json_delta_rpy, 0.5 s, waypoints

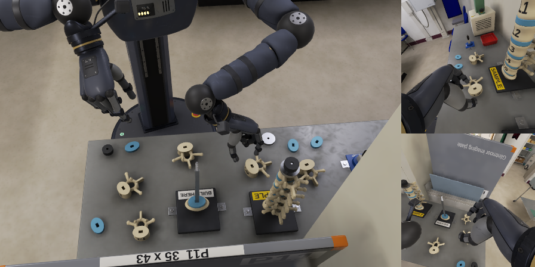R 499 -153 310, 15 39 -91, 94 -34 0, 32, tips 15 14 125, 15 79 125, 6 44 75, -9 40 66, -22 39 59. L 571 118 76, 36 0 -93, 0 -100 0, 28, tips 15 -17 125, 14 -76 126, 7 -44 74, -10 -40 66, -22 -39 60. Base. Camera 1014 -174 926, -53 19 -82, 33 94 1

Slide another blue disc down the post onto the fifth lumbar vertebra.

{"right": {"position": {"x": 0.0, "y": 0.2, "z": -0.1}, "rotation": {"roll": -0.4, "pitch": 0.2, "yaw": 0.0}, "grip": 0.33, "thumb": {"thumb_x": 0.0, "thumb_y": -0.1, "thumb_z": 0.0}, "index": {"index_x": 0.0, "index_y": 0.1, "index_z": 0.0}, "middle": {"middle_x": 0.0, "middle_y": -0.1, "middle_z": -0.1}, "ring": {"ring_x": -0.1, "ring_y": 0.1, "ring_z": 0.7}, "little": {"little_x": 0.1, "little_y": 0.0, "little_z": -0.1}}, "left": {"position": {"x": 11.8, "y": 15.3, "z": -29.9}, "rotation": {"roll": 0.0, "pitch": 0.0, "yaw": -0.1}, "thumb": {"thumb_x": 0.2, "thumb_y": 0.1, "thumb_z": 0.0}, "index": {"index_x": 0.0, "index_y": -0.5, "index_z": -0.1}, "middle": {"middle_x": 0.0, "middle_y": -0.2, "middle_z": -0.5}, "ring": {"ring_x": -0.1, "ring_y": -0.1, "ring_z": -0.3}, "little": {"little_x": 0.3, "little_y": 0.1, "little_z": 0.0}}, "base": {"forward": -0.1, "left": 0.0, "turn_left": 0.0}}
